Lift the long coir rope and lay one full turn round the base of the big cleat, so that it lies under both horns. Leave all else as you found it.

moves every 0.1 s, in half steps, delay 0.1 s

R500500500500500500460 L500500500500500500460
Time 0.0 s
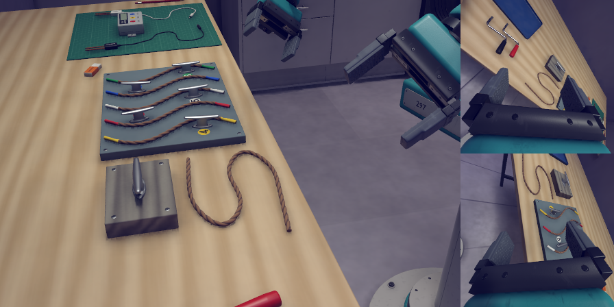C532 R517600512472546416422438491094 L541571383419553476448451570094

R495498490500500497460 L496504505497506500460
R487496478500498494460 L489512509493514499460
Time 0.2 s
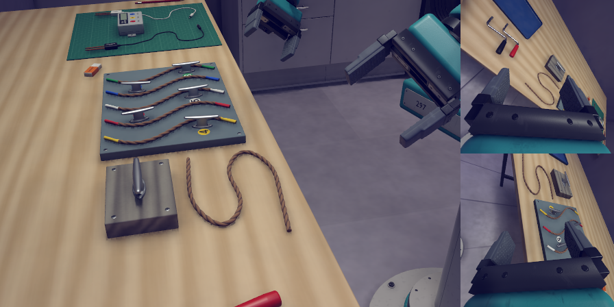C532 R517600511472547416422438492081 L541571383418553477449452571082

R480496465498496490460 L483522514491520498460
R472496455499496486460 L480526520489526498466
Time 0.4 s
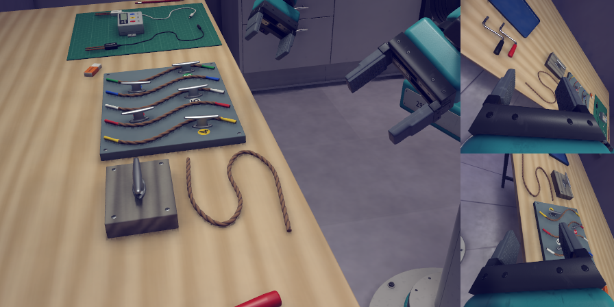C532 R515599507475547415420441491063 L539574384417553482454455577064

R469496447500496484464 L479530521486530498500
R467496443500498484500 L478532523486532498500
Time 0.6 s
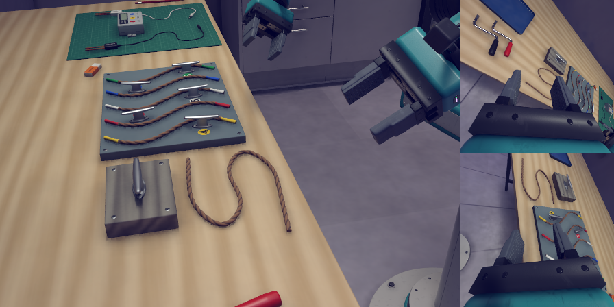C532 R511599502479548415417446490045 L537577387416553488463460584046

R464498438502498483500 L476534522487534500500
R466498439502500483500 L479532521487534500500
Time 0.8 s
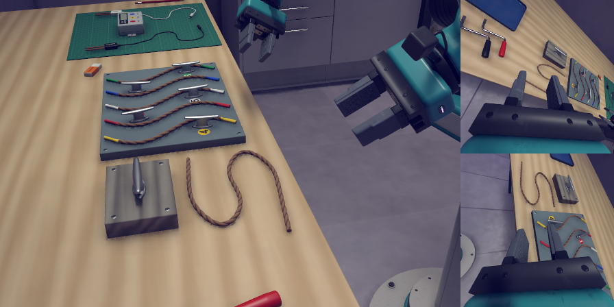C532 R507599495484550415413452489027 L534581389415553496474464590039

R464498440503502484500 L479532521487532500500
R463500439503502484500 L478534523486532501500
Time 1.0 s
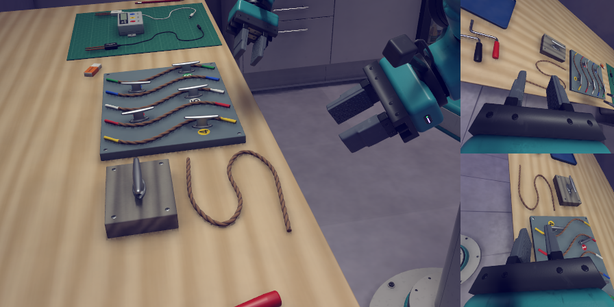C532 R503598488486552415410458489027 L532584392415553504485469594039

R464504438503504484500 L479534521486534501500
R464506438504506483500 L479536521487534500500
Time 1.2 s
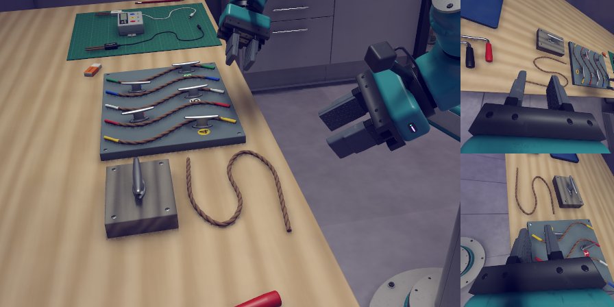C532 R499599481489553416408463489027 L529588394416553512497474597039

R464508438504506483500 L480536523487534500500
R464510440506508484500 L482536521489534501500
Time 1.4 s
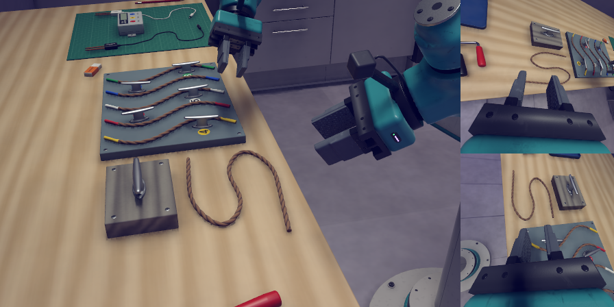C532 R496600474491555417405470490027 L527592397418554520510479597039

R464514440506508484500 L483536523489534501500
R464516440505510485500 L483536520487532502500
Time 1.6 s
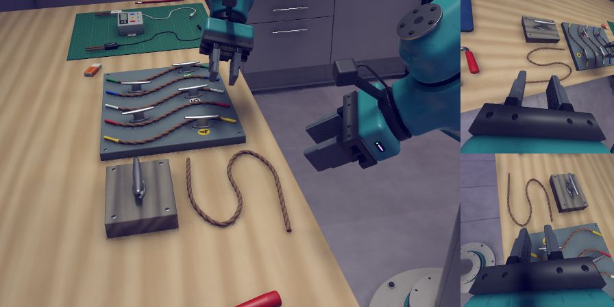C532 R492601468492558419403476493027 L525596399421555528523484596039

R464520440506512484500 L483538520487534502500
R464522440506512484500 L486538520490534502500
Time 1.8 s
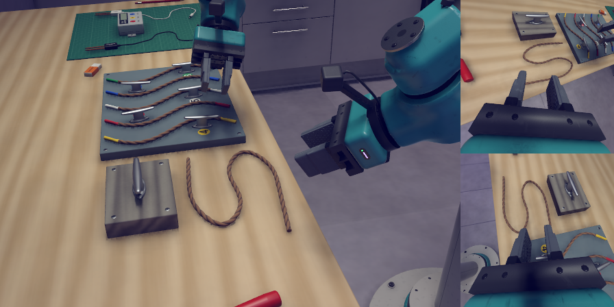C532 R488603461492560420402482496027 L523600401425556535535489593039

R466528444506514484500 L486538520490534502500
R468532449506514484500 L486540517490534502500
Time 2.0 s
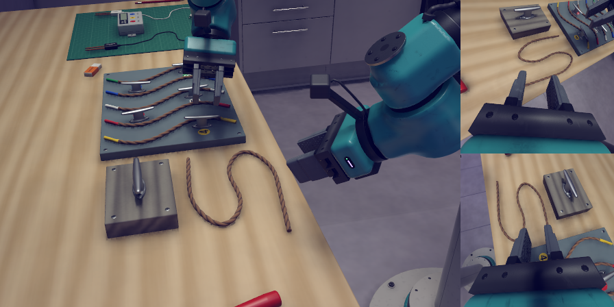C532 R484606455492562422401489501027 L522604403430557542547492588039

R471530454506514487500 L487538518490532502500
R476528461505512488500 L489536516490530502500
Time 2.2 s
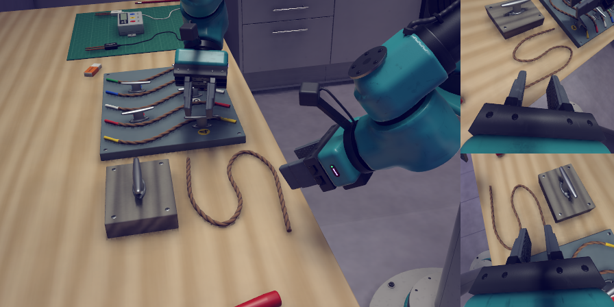C532 R480610450492565424400495506027 L520609405435558549558496582039

R482524472502510491500 L492528512493524502500
R487522478504508493500 L495522509494518500500
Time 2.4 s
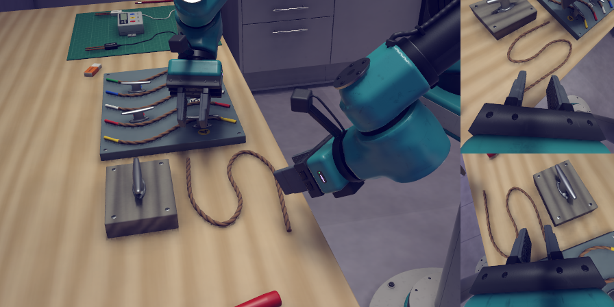C532 R478612446492566425400498509027 L519612407440559553565499576039

R493512486503506497500 L498514506497512500500
hold
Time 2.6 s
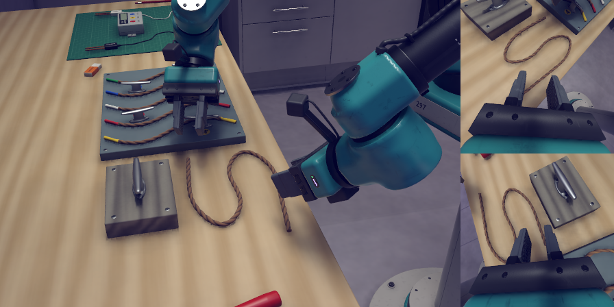C532 R478614445491567426401500512027 L519614407442560555569500572039

hold
R499500502500500500500
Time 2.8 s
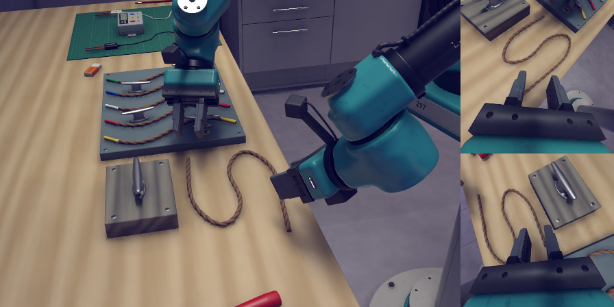C532 R478614445491567426401500512027 L519614407442560556569500572039

hold
R498504499 L497504500
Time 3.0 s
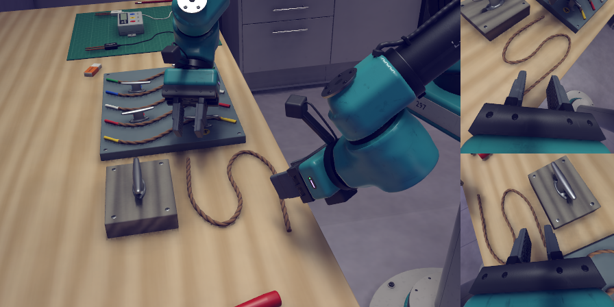C532 R477614445491567426401500512027 L519614407442560556569500572039

R495520496 L493520502
R492538493 L488536505
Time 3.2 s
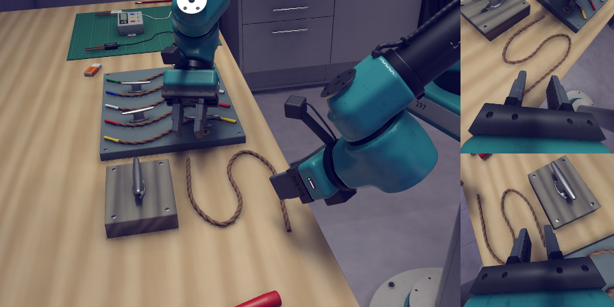C532 R477616444491567426401500512027 L518615407442560556569500572039

R492548493 L486546504
R494548495 L490546502
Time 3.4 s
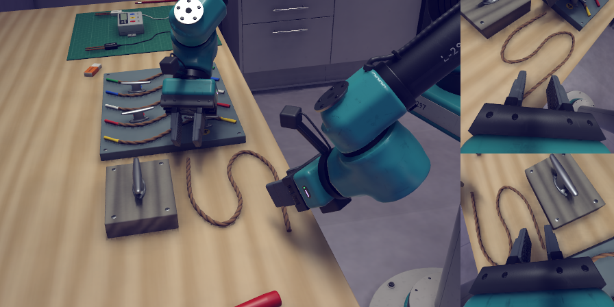C532 R476621444491567426401500512027 L517620408443560556569500572039

R495546496 L494544500
R498540499 L499538502
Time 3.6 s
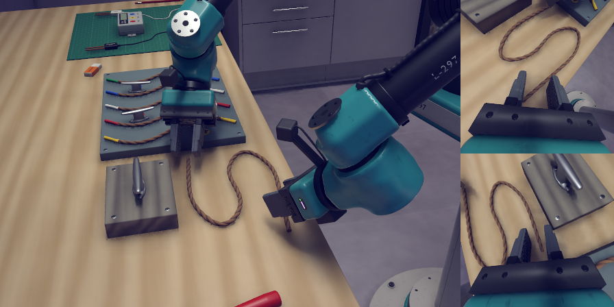C532 R476626443491567426401500512027 L516625408442560556569500572039

R500530500 L500528500
R500522500 L500520500
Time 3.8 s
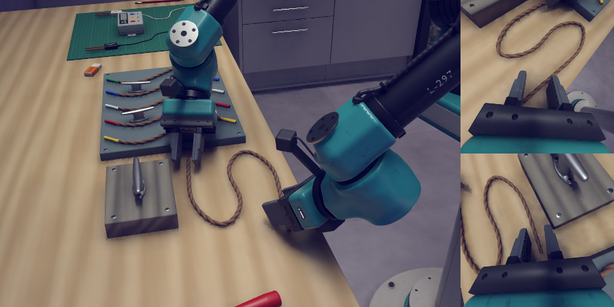C532 R476628443491567426401500512027 L516628408442560556569500572039

L500514500
hold
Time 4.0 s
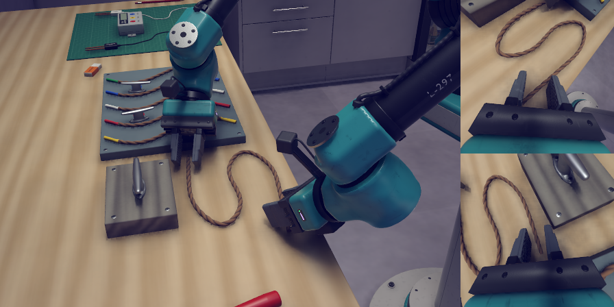C532 R476628443491566426401500512027 L516628408442559556569500572039

R500520500
hold
R500520500501500498473 L500514500498500499462
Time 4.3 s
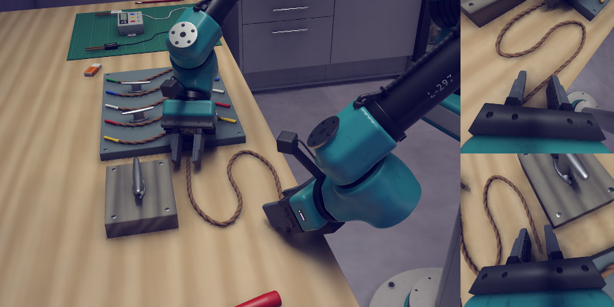C532 R476628443491566426401500512027 L516628408442559556569500572039

hold
hold
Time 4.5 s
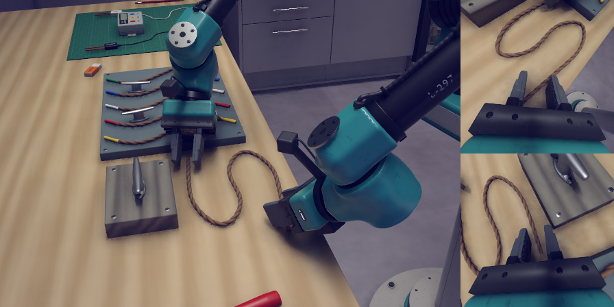C532 R475628443491566425401500512019 L516628408442559556569500572027

hold
L497514500
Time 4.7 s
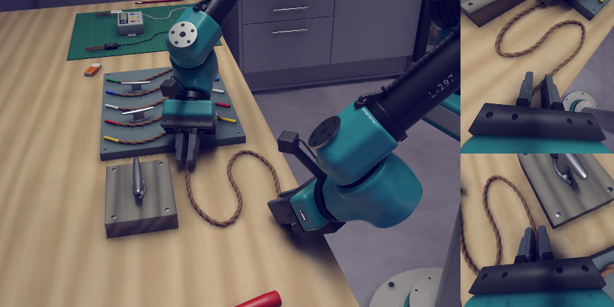C532 R476628443491566425401500512006 L516628408442559556569500572009

hold
hold
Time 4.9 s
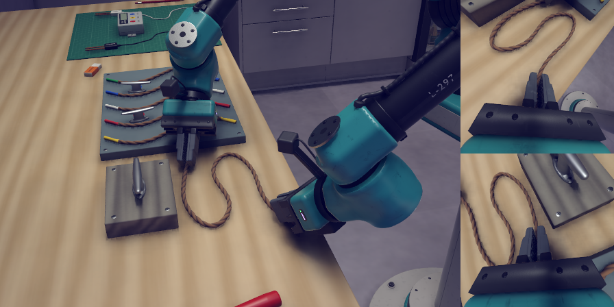C532 R476628443491566425401500512006 L516628408442560555569500572007

hold
R500516497 L496512502
R500502497 L496502502
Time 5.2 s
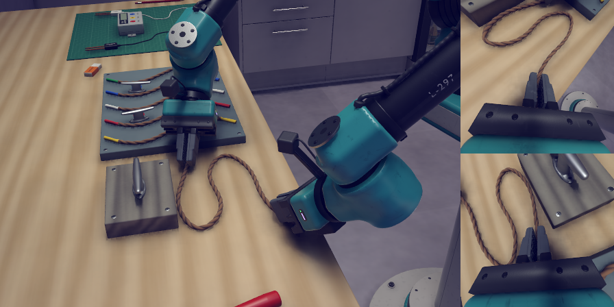C532 R476628443491566425401500512006 L516628408442560555569500572007

R500484497 L496490502
R498458493 L499476502
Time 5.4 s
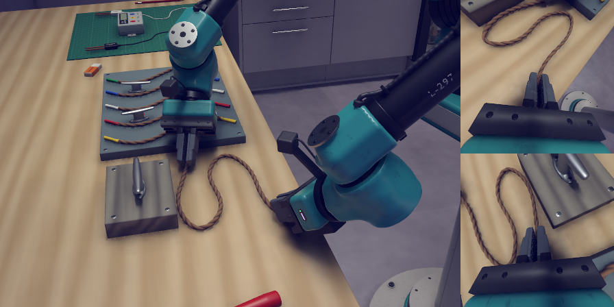C532 R476628443491567426401500512006 L516628408442560555569500572007

R495440490 L500466500
R493442486 L500468500
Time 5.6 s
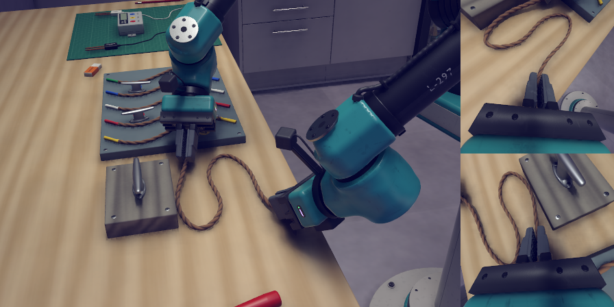C532 R475623442491567426401500512006 L516625408442560555569500572007

R493454484 L500476500
R496474489 L500486500
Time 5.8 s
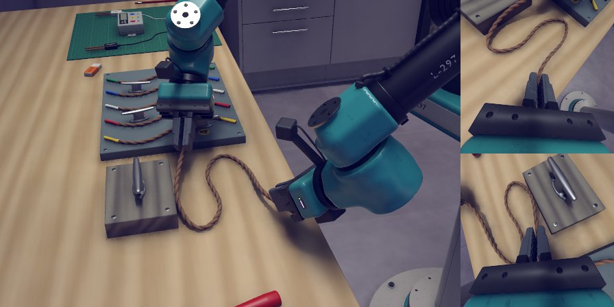C532 R474617441491567426401500512006 L516621408442560555569500572007

L500496500
hold
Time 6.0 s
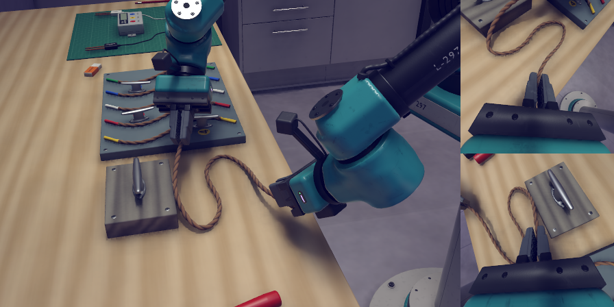C532 R474615440491567426401500512006 L516620408442560555569500572007

R500500500
R498500499
R490494481499502502500
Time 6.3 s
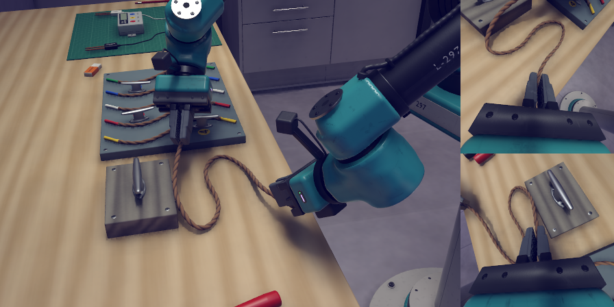C532 R474615440491567426401500512006 L516620408442560555569500572007

R478486458497504500500
R469480434497506500500
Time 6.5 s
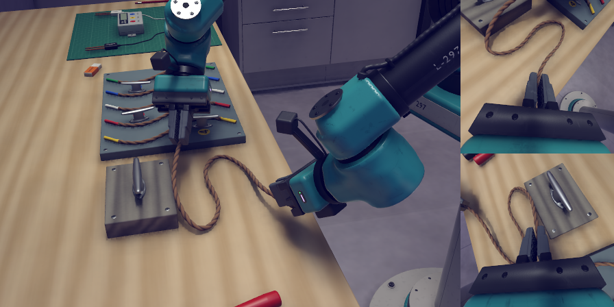C532 R473614437490566426401500513006 L516620408442560555569500572007

R461478419496510502500
R458482414497514500500
